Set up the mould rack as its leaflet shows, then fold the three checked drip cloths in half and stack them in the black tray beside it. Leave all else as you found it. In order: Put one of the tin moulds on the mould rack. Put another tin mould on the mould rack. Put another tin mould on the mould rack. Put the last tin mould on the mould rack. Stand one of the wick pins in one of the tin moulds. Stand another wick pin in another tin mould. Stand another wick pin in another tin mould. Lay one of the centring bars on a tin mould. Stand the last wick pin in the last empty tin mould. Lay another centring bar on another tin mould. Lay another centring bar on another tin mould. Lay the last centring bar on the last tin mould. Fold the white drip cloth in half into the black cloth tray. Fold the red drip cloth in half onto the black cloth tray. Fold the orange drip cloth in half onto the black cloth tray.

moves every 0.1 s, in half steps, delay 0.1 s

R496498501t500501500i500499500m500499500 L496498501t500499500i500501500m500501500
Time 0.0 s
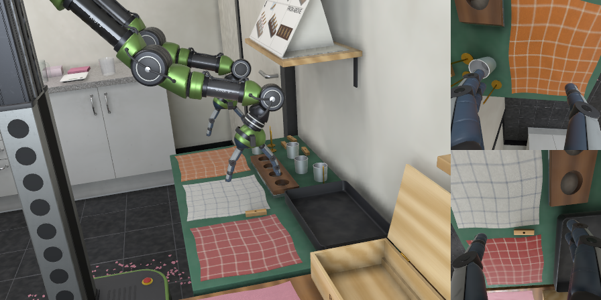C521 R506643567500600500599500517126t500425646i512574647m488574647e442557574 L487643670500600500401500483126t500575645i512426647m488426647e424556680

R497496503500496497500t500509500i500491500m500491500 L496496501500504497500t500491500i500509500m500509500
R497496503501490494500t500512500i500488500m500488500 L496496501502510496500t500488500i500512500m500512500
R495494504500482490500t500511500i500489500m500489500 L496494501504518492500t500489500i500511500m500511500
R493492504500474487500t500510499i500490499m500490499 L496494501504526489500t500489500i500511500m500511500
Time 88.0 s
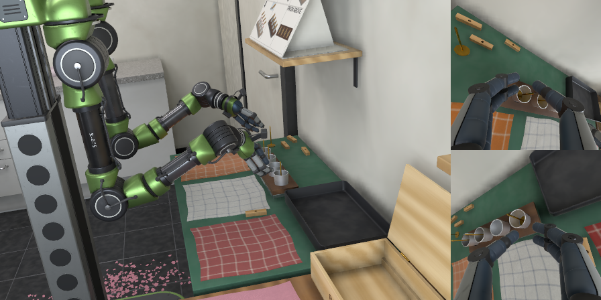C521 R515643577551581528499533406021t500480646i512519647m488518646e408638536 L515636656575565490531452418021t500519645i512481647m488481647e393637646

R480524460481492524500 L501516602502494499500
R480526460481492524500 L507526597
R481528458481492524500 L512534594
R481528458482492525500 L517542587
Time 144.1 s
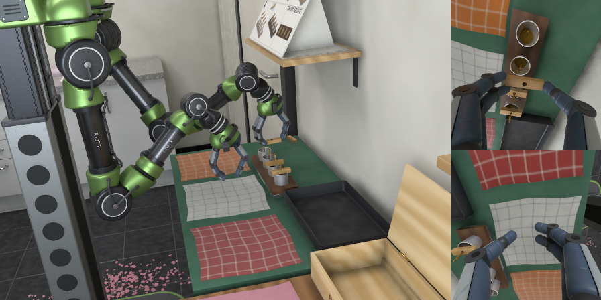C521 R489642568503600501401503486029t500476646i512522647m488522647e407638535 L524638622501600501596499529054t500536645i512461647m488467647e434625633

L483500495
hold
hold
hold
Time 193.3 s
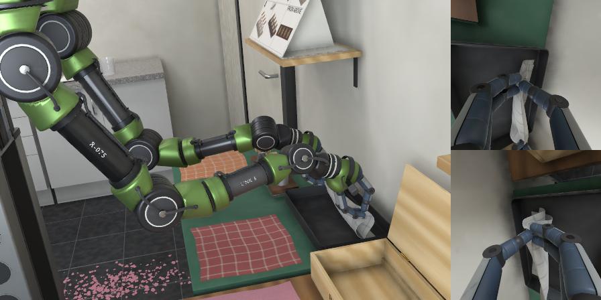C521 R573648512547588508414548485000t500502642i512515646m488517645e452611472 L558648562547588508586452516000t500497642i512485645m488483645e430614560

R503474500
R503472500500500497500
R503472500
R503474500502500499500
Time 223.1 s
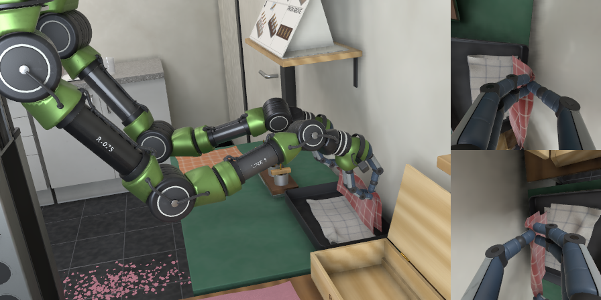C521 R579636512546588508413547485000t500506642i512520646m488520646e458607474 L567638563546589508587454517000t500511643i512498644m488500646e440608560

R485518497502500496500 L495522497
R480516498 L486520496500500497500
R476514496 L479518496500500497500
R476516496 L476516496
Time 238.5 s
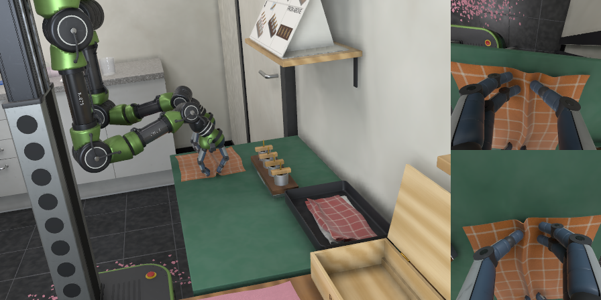C521 R473667633500600500402500482021t500488645i512528646m488525647e383623586 L464667684500600500598500519019t500515646i512471646m488487647e362623696

Lm500505500
Ri500493499 Lm500506500
Ri500496500m500497500 Li500499500
Rt500501500m500498500 Lt500496499i500501500m500503499
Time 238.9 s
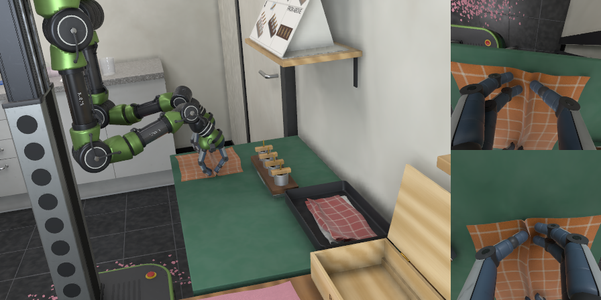C521 R473667633500600500402500482007t500495642i512522645m488518645e383623586 L463667684500600500598500519018t500515646i512472646m488489647e362623696

Rt500501500m500498500 Lt500493497i500504499m500505497
Rt500502500i500497500 Lt500490496i500507499m500507497
Rm500498500 Li500507499
Ri500496500
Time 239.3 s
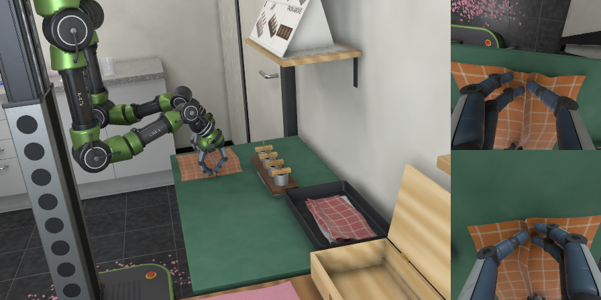C521 R473667633500600500402500482005t500496642i512521645m488516645e383623586 L463667684500600500598500519007t500507643i512473646m488494645e362623696

Rt500501500 Lt500497499
Rt500501500m500499500 Li500506499m500503499
Rt500502500i500495499m500498500
Lt500497499
hold
Ri500495499m500498499
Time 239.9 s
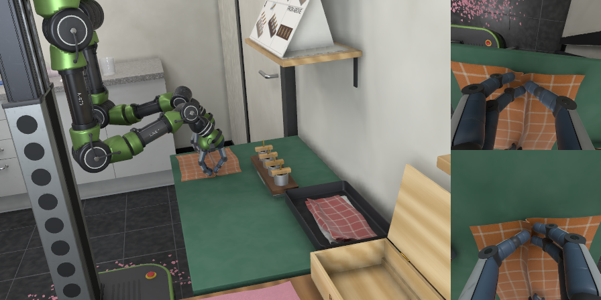C521 R473667633500600500402500482002t500498642i512519645m488515645e383623586 L463667684500600500598500519006t500507643i512475646m488494645e362623696

Rt500505498i500493499m500495499 Lt500494498i500508499m500506498
Rt500508496i500492498m500493497 Lt500491496i500510498m500508497
Ri500492498 Lt500491496i500510498
Rt500508496i500492497m500492497 Lt500491496i500509498m500510496
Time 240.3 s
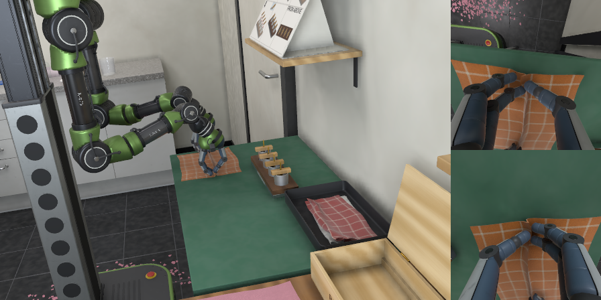C521 R473667633500600500402500482000t500499642i512517645m488514645e383623586 L463667684500600500598500519001t500505643i512482645m488493645e362623696

Lt500491496
Ri500492498 Lt500491496i500503499m500511496
Lt500491496
Lt500490496
hold
R500498500i500493498 L498500501i500501500m500512496
R500496500 L498498501i500502500
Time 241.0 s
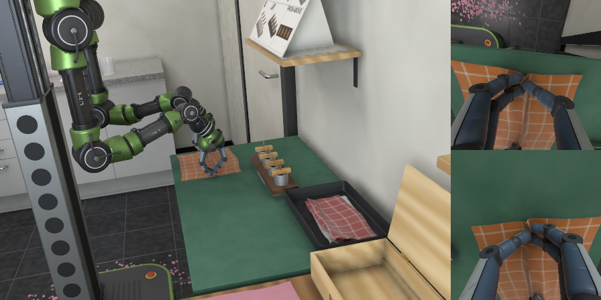C521 R473667633500600500402500482000t500499642i512516645m488514645e383623586 L463667684500600500598500519000t500504643i512486644m488493646e362623696

R500492500 L498494501t500490495m500513495
R497490500 L497490500
R497484500 L497486500
R497482500 L497482500m500513495
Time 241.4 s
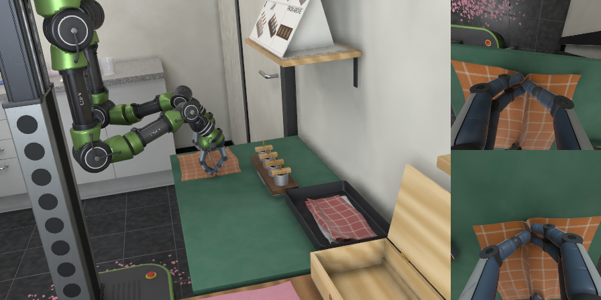C521 R473666633500600500402500482000t500499642i512516645m488514645e383623586 L463666684500600500598500519000t500504643i512487644m488493646e362623696

R497476500 L499478498
R497474500 L500474500i500502500
R499468498 L500468500t500489495
R500466500 L498466501
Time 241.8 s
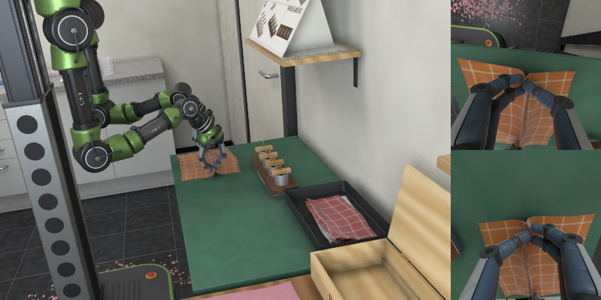C521 R473662633500600500402500482000t500499642i512516645m488514645e383623586 L463662684500600500598500519000t500504643i512488644m488493647e363623696

R499464498 L497462500m500514494
R498462501 L497462500i500502499
R497460500 L499460498
R500460500 L499460498
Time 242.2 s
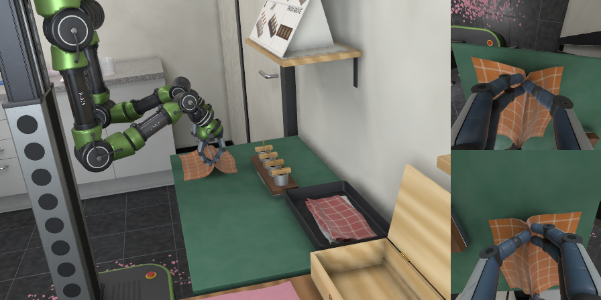C521 R473656633500600500402500482000t500499642i512516645m488514645e385623587 L463656684500600500598500519000t500504643i512488644m488493647e364623696

R500458500 L500458500
R500456500 L500458500
R500454500 L500454500
R500452500 L500452500
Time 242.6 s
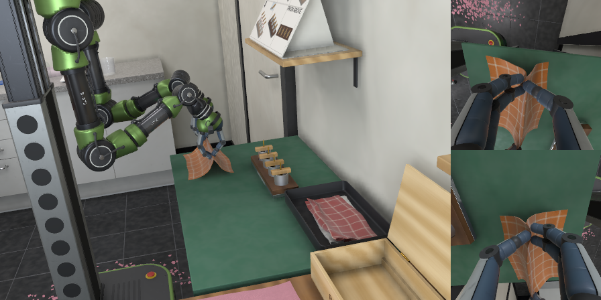C521 R473650634500600500402500482000t500499642i512516645m488514645e387623588 L464650684500600500598500519000t500504643i512488644m488493647e366623695

R503450500 L501450502
R503448500 L503450500
R506448501500500497500 L504450502500500497500
R507448499501500494500 L506448501501500494500
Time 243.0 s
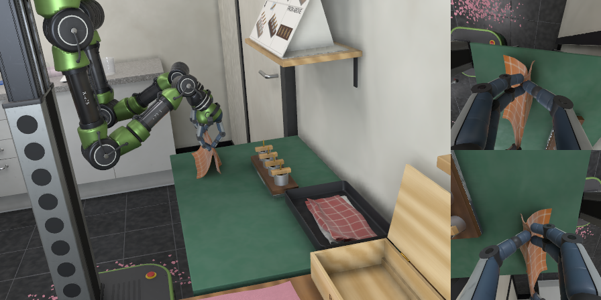C521 R474642634500600500402500482000t500499642i512516645m488514645e390623590 L464642684500600500598500519000t500504643i512488644m488493647e370623694

R511448501502500493500 L508448501501500492500
R513448500501500492500 L511446501502500490500
R514450501502500490500 L511448501502498490500
R514452501501500489500 L511450501501498489500
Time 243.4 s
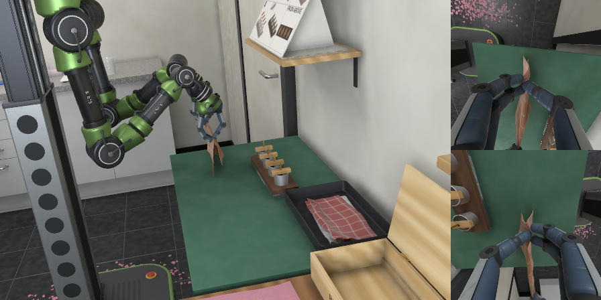C521 R476633634505600501402505482000t500499642i512516645m488514645e393623592 L466633684505600501598495519000t500504643i512488644m488493647e373623694

R511458501502500490500 L510458502502498490500
R508466501501500492500 L507466502501500492500
R506476501 L504478502
L503488500500500497500
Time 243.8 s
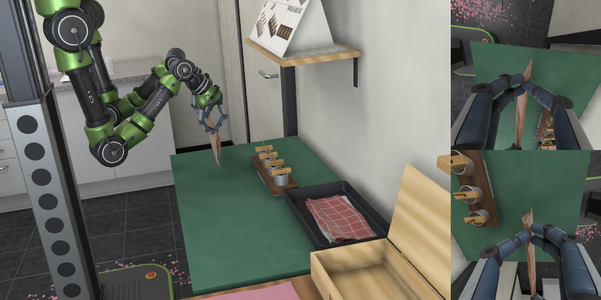C521 R478628634510600502402510482000t500499642i512516645m488514645e395622593 L468628685510599502598490520000t500504643i512488644m488493647e375622693

R500494500 L500494500
hold
hold
hold
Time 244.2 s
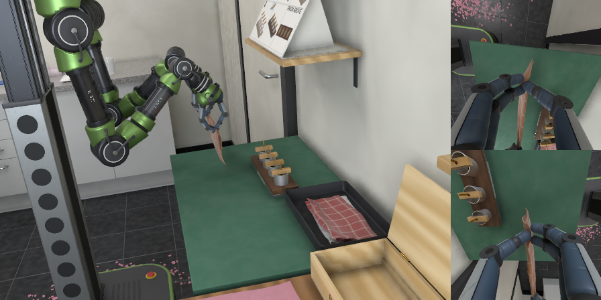C521 R479627634510599502402510482000t500499642i512516645m488514645e395622593 L468627685510599502597490520000t500504643i512488644m488493647e375622693

hold
hold
hold
hold
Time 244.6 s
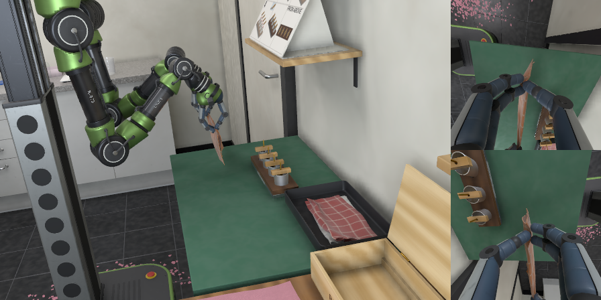C521 R479627634510599502402510482000t500499642i512516645m488514645e395622593 L468627685510599502597490520000t500504643i512488644m488493647e375622693

hold
hold
hold
B500497500
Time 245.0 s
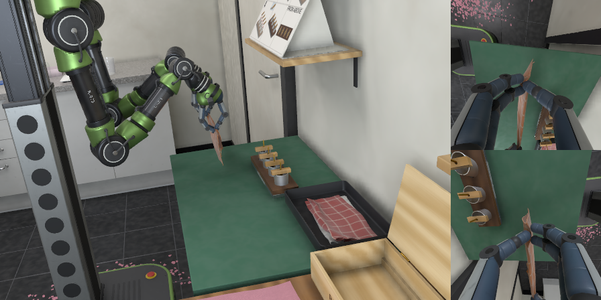C521 R479627634510599502402510482000t500499642i512516645m488514645e395622593 L468627685510599502597490520000t500504643i512488644m488493647e375622693

B500491500
B500483500
B500475500
B500466500
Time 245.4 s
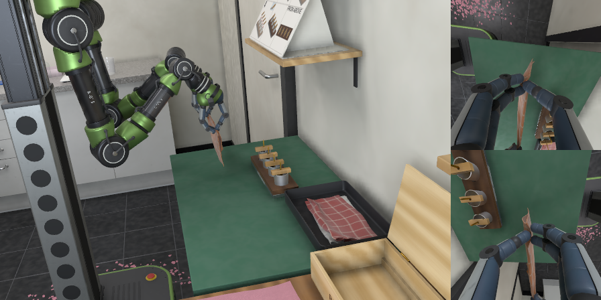C521 R480627629510599501402510482000t500499642i512516645m488514645e396622587 L469627679510599501597490520000t500504643i512488644m488493647e377622687

B500459500
B500452501
B500447501
B500441501
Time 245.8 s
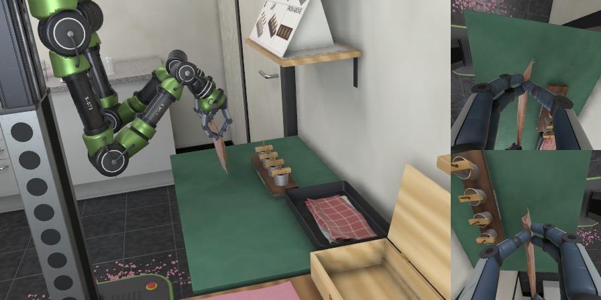C521 R483627610510599501402510482000t500499642i512516645m488514645e400622568 L473627660510599502597490520000t500504643i512488644m488493647e380622668

B500437500
B500433500
B500430500
B500428501
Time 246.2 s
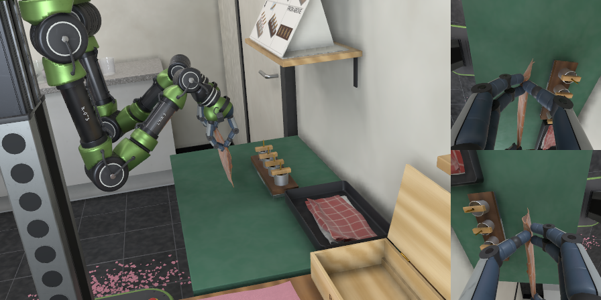C521 R489627582510599502402510482000t500499642i512516645m488514645e405622541 L478627633510599502597490520000t500504643i512488644m488493647e385622641

B500427501
B500427501
B500427500
B500429500
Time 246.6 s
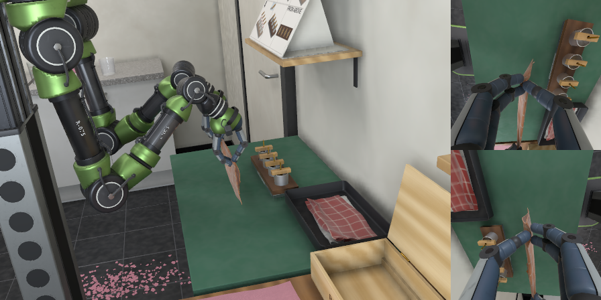C521 R495627552510599502402510481000t500499642i512516645m488514645e411622511 L484627603510599502597490520000t500504643i512488644m488493647e391622611

B500433500
B500437501
B500441501
B500446501
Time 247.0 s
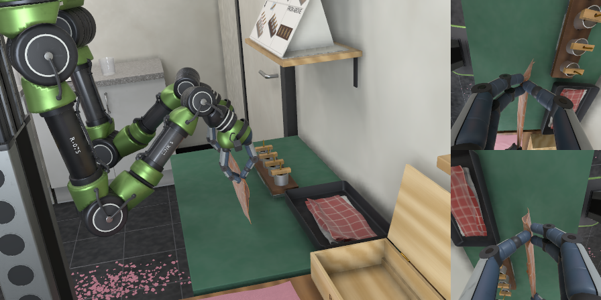C521 R500627526510599502402510481000t500499642i512516645m488514645e417622485 L489627576510599502597490520000t500504643i512488644m488493647e396622585

B500452500
B500459500
B500466500
B500474500
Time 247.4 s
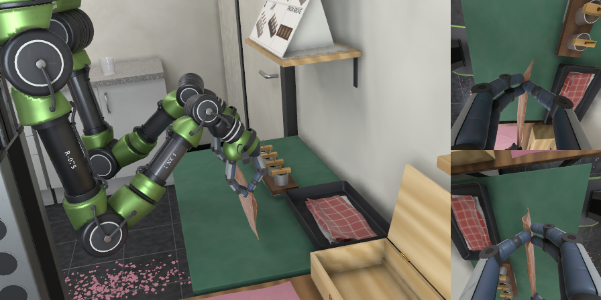C521 R503627508510599502402510481000t500499642i512516645m488514645e420622467 L493627558510599502597490520000t500504643i512488644m488493647e400622567

B500482500
B500491500
hold
hold
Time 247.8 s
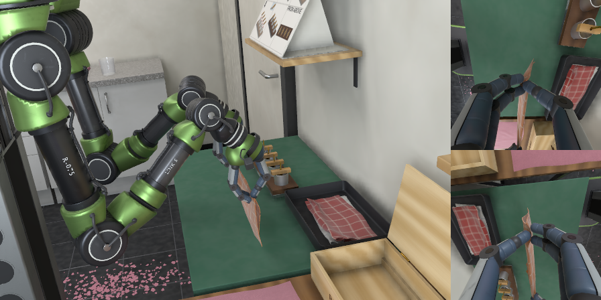C521 R504627503510599502402510481000t500499642i512516645m488514645e421622462 L494627554510599502597490521000t500504643i512488644m488493647e401622562

hold
hold
hold
R509496498500500497500 L509496498500500497500
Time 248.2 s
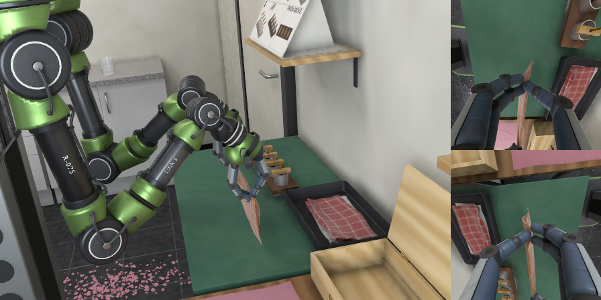C521 R504627504510599502402510481000t500499642i512516645m488514645e421622462 L493627554510599502597490521000t500504643i512488644m488493647e401622562

R518492500501500494500 L518494500502500496500
R531488503501500492500 L532490505502500493500
R541486505502500490500 L543488506502502490500
R552484507503502487500 L553484505503502487500
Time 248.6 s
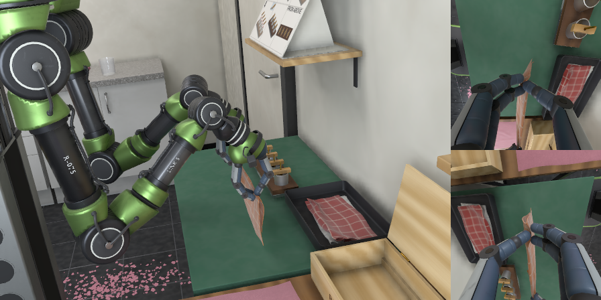C521 R509626504513599502403514481000t500499642i512516645m488514645e423622463 L498626555513599503597486520000t500504643i512488644m488493647e403622562

R561482505503502485500 L561482505501502486500
R566482505503502485500 L566482505503502485500
R569482506503500485500 L570482507502502483500
R570482507503500485500 L572484509503500485500
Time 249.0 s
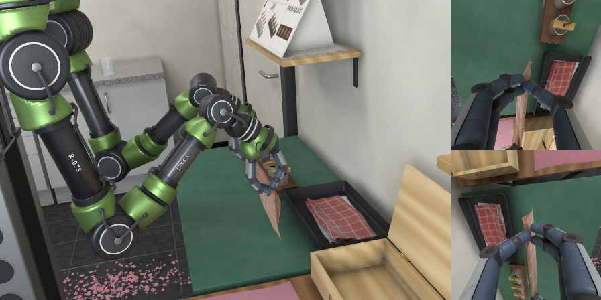C521 R519623505521598504404521482000t500499642i512516645m488514645e428621466 L509623556521598504596479519000t500503643i512488644m488493647e409621561

R572486509502500483500 L573486510503500485500
R572490509503502485500 L573490510503500485500
R573492507503502485500 L574492509503500485500
R573494507503500485500 L573496507501500486500
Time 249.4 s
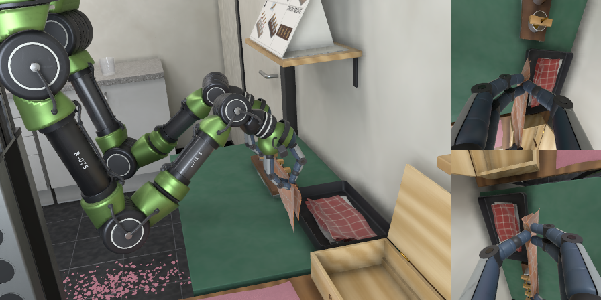C521 R531621507529596505406529483000t500499642i512516645m488514645e434619468 L521622557529596505594471518000t500503643i512488644m488493647e416619561

R574494509503500485500 L574496509501500486500
R573496510501500486500 L574498509501500486500
R574498509503500487500 L573498510501500486500
R573500510503500487500 L573500510503500487500t500489495
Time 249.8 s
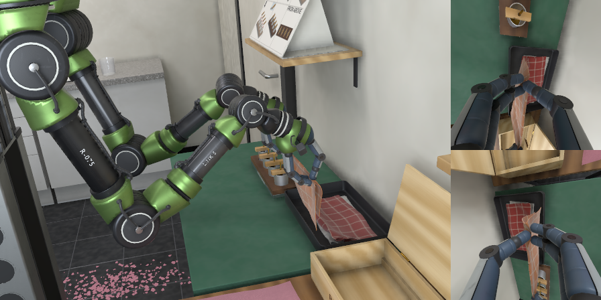C521 R544621508536593506408536484000t500499642i512515645m488514645e439618470 L533622559535593506592464518000t500503643i512488644m488493647e422617561

R573502510503500487500 L573502510503500487500
R573504510503500487500 L576504510503500487500
R573508510501500489500 L574508512503500487500m500515494
R572510509502500490500 L574510512501500489500
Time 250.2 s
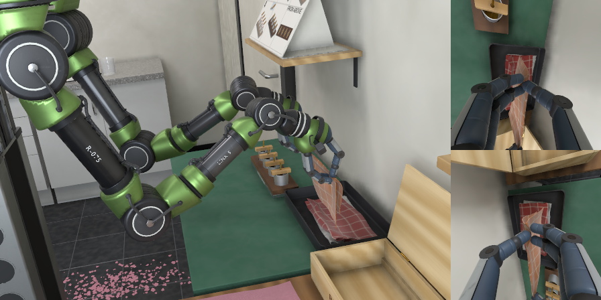C521 R556622510541591507411542484000t500499642i512515645m488514645e446615472 L546622561541591507589458518000t500503644i512488644m488493647e429614561

R570514510501500492500 L571514511501500492500t500489494
R569516511501500492500 L569516511501500492500i500502499
R566520511 L566518511
R560520510501500494500 L560520510
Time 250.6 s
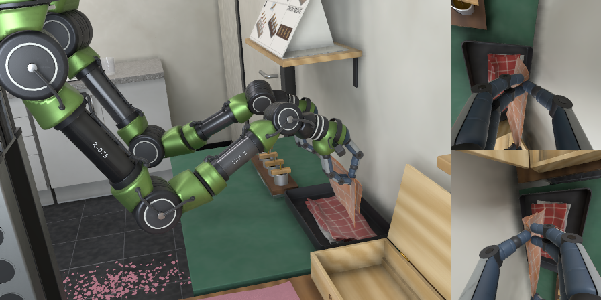C521 R568625512545589507412545484000t500499642i512515645m488514645e452612473 L558625562545589508587455518000t500503644i512489644m488493647e435611561

R553520508 L554520510502500496500
R542518507 L543518509
R532514505 L532516505
R518508503 L518508503
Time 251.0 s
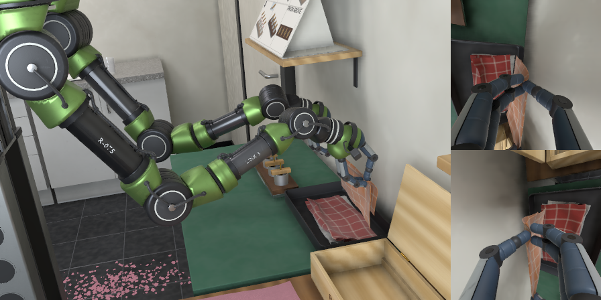C521 R576628513546589507413546484000t500499642i512515645m488514645e457609475 L566628564546588508587453517000t500503644i512489643m488493647e441608561

hold
L501500502
hold
hold
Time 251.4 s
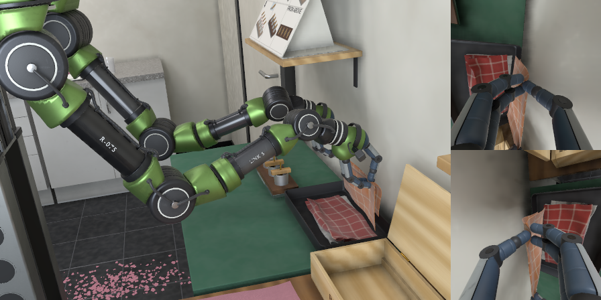C521 R577628514546588508413547484000t500499642i512515645m488514645e458608475 L567629564546588508587453517000t500503644i512489643m488493647e442607561

hold
hold
hold
L499498498
